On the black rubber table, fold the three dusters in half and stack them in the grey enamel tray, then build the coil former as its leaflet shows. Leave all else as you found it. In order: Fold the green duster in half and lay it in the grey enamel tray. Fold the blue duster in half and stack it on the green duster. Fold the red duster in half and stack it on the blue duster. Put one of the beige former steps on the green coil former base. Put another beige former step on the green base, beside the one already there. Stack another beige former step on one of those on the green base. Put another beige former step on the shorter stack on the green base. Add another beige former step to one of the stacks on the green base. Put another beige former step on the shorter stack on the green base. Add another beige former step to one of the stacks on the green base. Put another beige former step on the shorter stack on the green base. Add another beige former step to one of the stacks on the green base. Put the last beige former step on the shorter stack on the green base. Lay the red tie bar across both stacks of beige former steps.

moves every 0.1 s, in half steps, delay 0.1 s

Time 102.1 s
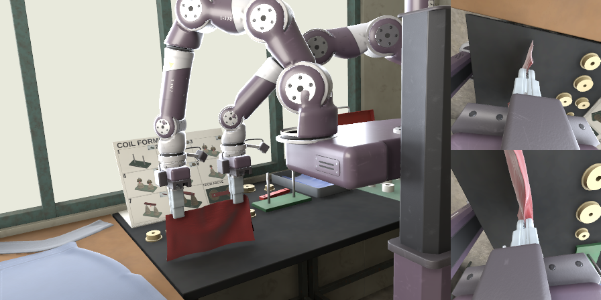C511 R503587514500600500450500587002e559488508 L466588490500600500450500587002e490465482

R501474498500494500500 L501470502
R503462497 L503460503
R505458497500500500500 L505458504
R509458498500504500500 L505458505500502500500
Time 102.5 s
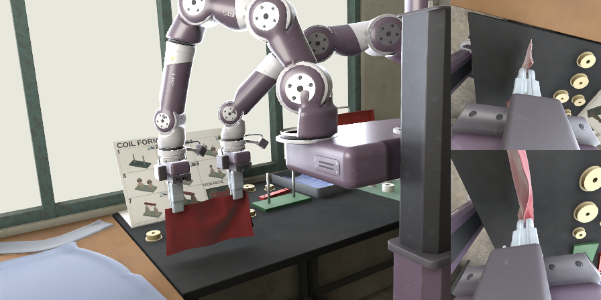C511 R503581514500600500448500586002e560483508 L466582491500600501449499586002e494459481

R513464499 L507464506500504500500
R518474501500504500500 L514476508500506500500
R524484505501506498500 L520484512500506500500
R533490509501508498500 L528490518500506500500
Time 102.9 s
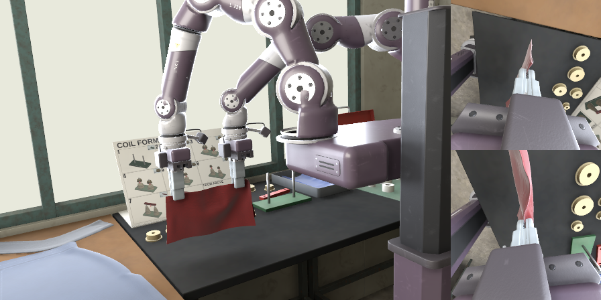C511 R505575514500600500451500587002e563478508 L467576492500600500451500587002e498455481

R542492514500508500500 L537492523500508500500
R551494517500508500500 L547494526500508500500
R559492519500508500500 L554492530500508500500
R566492523501508498500 L561494534501508498500
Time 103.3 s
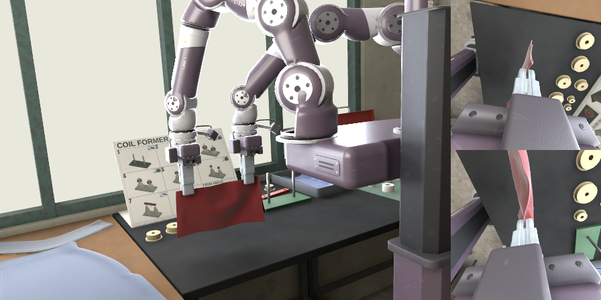C511 R514574517500600500456500590002e569471510 L475574498499600500456500590002e503453485

R570494526501508498500 L564494537502508499500
R573496527501508498500 L568496540502508499500
R575496528500510500500 L571496541501510498500
R577494528500510500500 L573496544501510498500
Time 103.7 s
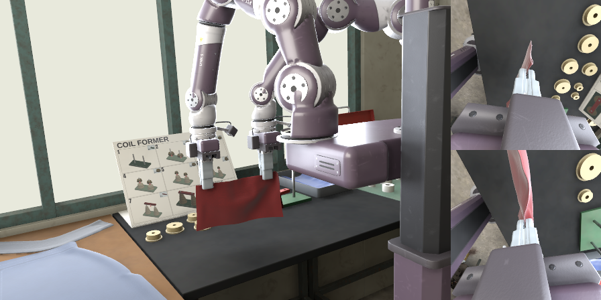C511 R530573523499600500462500593002e577465513 L490574507499600500462500593002e510451490

R577494528501510498500 L573496544502510499500
R577496528501510498500 L571496543502510499500
R573498527501510498500 L571496543501512498500
R570498526501512498500 L568498544501512498500
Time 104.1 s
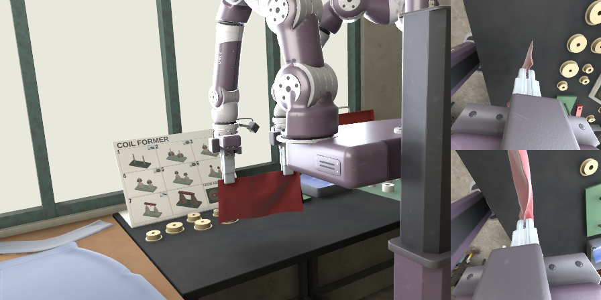C511 R544573528499600499468500595002e585459516 L502573514499600500469500595002e519450496

R568496524501514498500 L567498544502512499500
R570496524501514498500 L565498543502512499500
R571498527502514499500e541486508 L568496546502514499500
R571498527502514499500e541488508 L571496549504516499500
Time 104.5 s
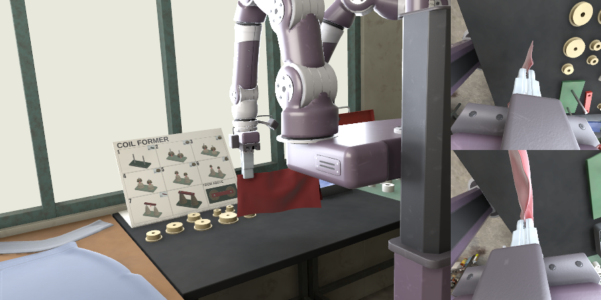C511 R558572534500600499477501597002e593456518 L515573524499600500477500597002e528450501

R573498527501514498500e542488512 L573498550504516499500
R573496527500516500500e537486515 L573498552504516499500
R573498527501518498500e531486515 L571498556504516499500
R571498529501518498500e529488516 L571496556506518500500
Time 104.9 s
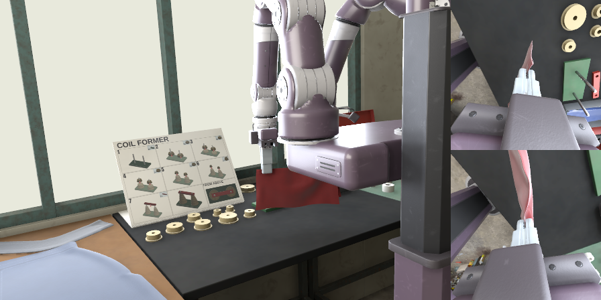C511 R575572540499600499490500599002e602453521 L531573536498600503490497599002e537451506

R569498528501518498500e525486522 L570498555506520500500e524504511
R567498527502520499500 L570498555506520500500e541514518
R563498526502520499500 L569498557506520502500
R561498526501520498500e525492522 L565498558508520502500e523508513
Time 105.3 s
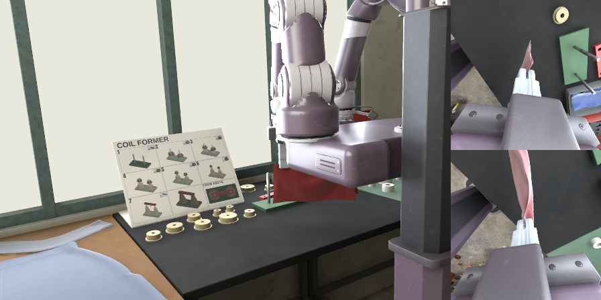C511 R587572545499600500502500600002e608451525 L544573546498600506502494600002e545454510

R557498525501522498500 L563498557506520500500
R552498523501522498500e518492524 L559498556506522500500e518512509
R546498521501522498500 L555498555506524500500
R544500521501524498500 L553498557509524498500
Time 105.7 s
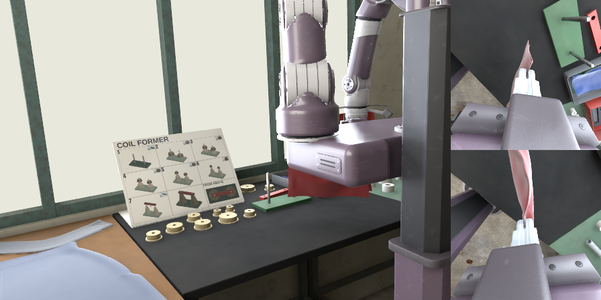C511 R599572550499600499517501599002e612449530 L556572558498599510517490598002e552458513

R539498524502528499500 L551500560509526498500
R537498525501530498500 L552498565509528498500
R534498526501530498500 L551498569509530498500
R530500527501532498500 L549498570511532499500
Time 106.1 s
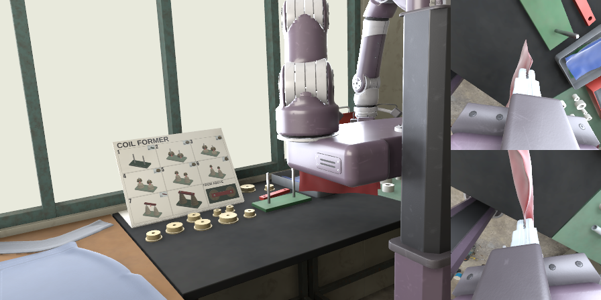C511 R608572556499600499538501592002e617449533 L568572573501599516538485591002e557463519

R523498527501532498500 L547498569511532499500
R517498528501532498500 L543498568511532497500
R513498529502532499500 L541498568509532496500
R507498527502530501500 L535496566509532496500
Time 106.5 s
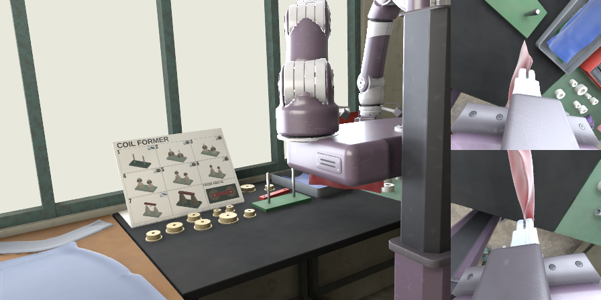C511 R612572561500600499556501583002e619450536 L576573585506598520555480581002e560470525

R502498528500528500500 L530496563509530496500
R496498528500526500500 L523498559510526495500
R492498527501524498500 L516498554510524495500
R488498528502522499500 L512498553509522496500
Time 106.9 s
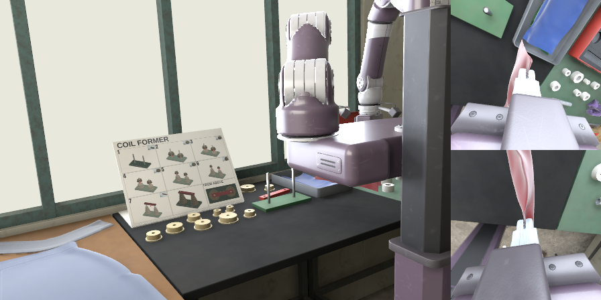C511 R612572568500600499572501570002e619451539 L583573598513596524569474567002e561478530

R485498531502522501500 L510498553507520496500
R483498531500522500500 L507498554507520496500
R482498532500520500500 L504496553507520496500
R481498532502516501500 L499498548507516496500
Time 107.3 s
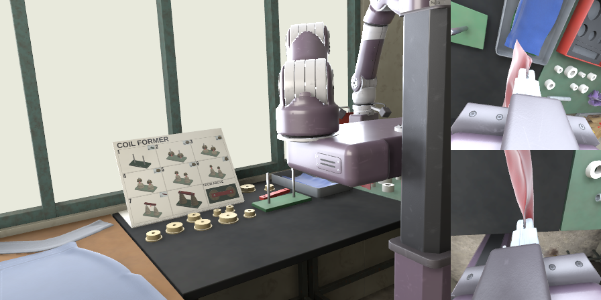C511 R609572574500600500582500558002e617453543 L585573610519595526578470555002e560487535

R480498527502514501500 L497498539507512496500
R484498520500510500500 L496498528505510495500
R488498511500506500500 L497496518505508497500
R493498504 L497498510502504499500
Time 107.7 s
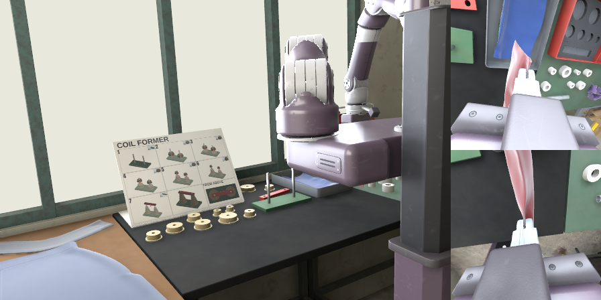C511 R606572580500600500587500550002e616455545 L584573618524593527582466547002e558494538

hold
hold
hold
hold
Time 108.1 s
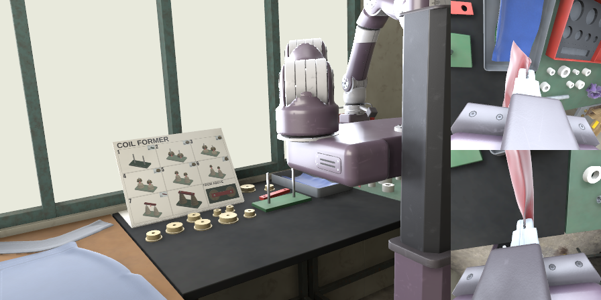C511 R605572581500600500587500550002e616455545 L584573619524593527582466546002e558495539

hold
R497498497 L497496497
hold
hold
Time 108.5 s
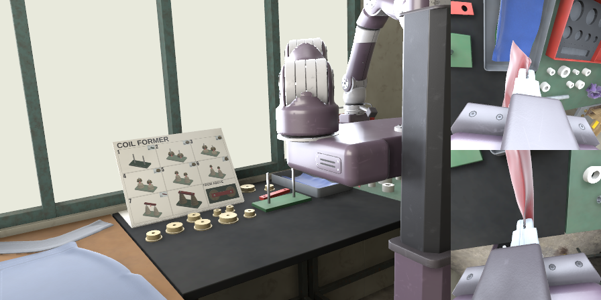C511 R605572581500600500587500550002e615455545 L584573619524593527582466546002e558495539

R499498496500502500500 L497498495
hold
hold
hold
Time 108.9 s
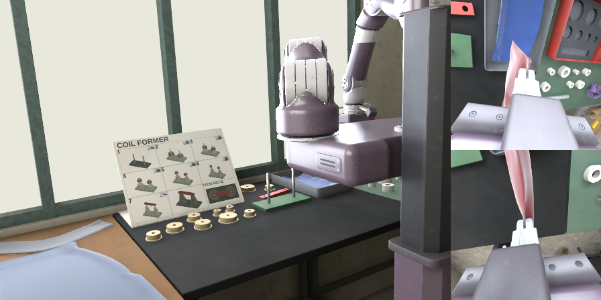C511 R605572580500600500587500549002e615455545 L584573618524593527582466546002e558495538

hold
B506498500
B517495500
L499500502 B531490500
B543486500
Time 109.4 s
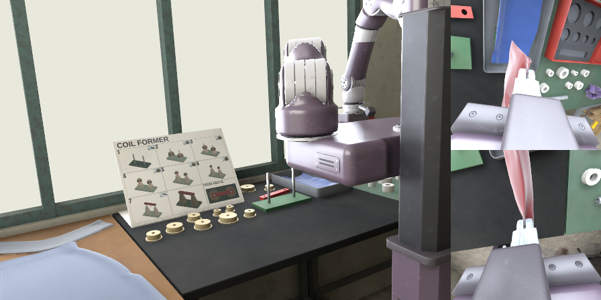C511 R605571586500600501587500549002e615455552 L583572624524593528582465546002e557495545

B551484500
B556483500
B558482500
B555482500
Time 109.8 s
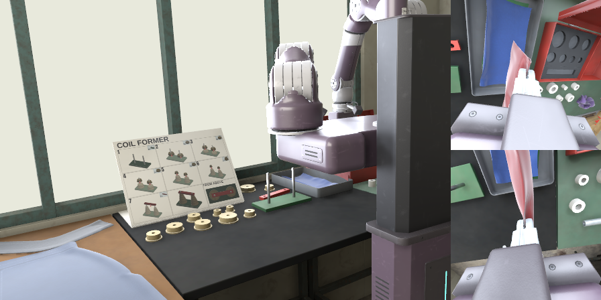C511 R601572611500600500587500549002e612455575 L580573649524593527582466546002e554495569

B549484500
B540487500
B528491500
B514496500
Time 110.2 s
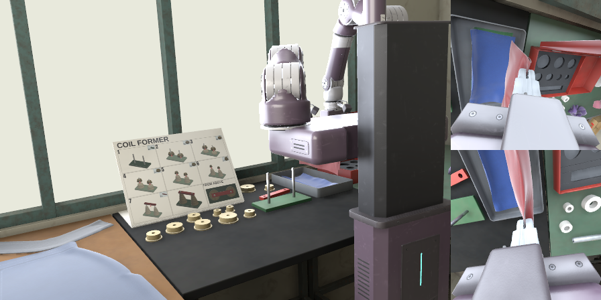C511 R599572630500600499587500549002e610455593 L578573668524593527582466546002e552494586

hold
hold
hold
hold
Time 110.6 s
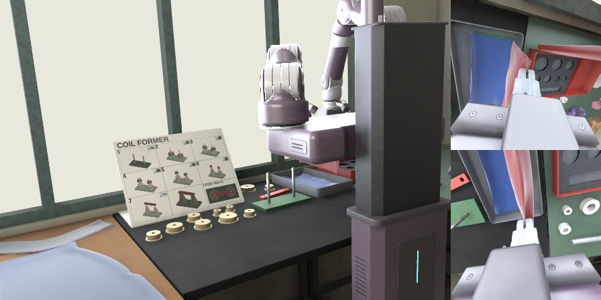C511 R599571628500600500587500549002e610455594 L578572666524593527582465546002e552494587

hold
hold
hold
hold
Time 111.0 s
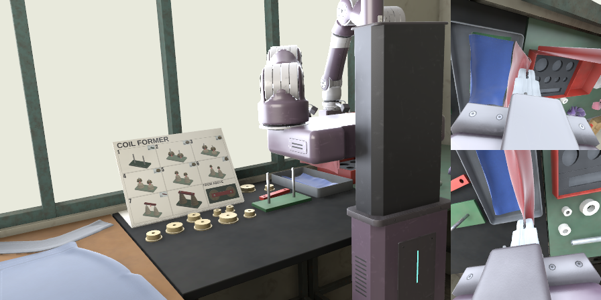C511 R599572630500600500587500549002e610455594 L578573667524593527582466546002e552495587

hold
hold
hold
hold
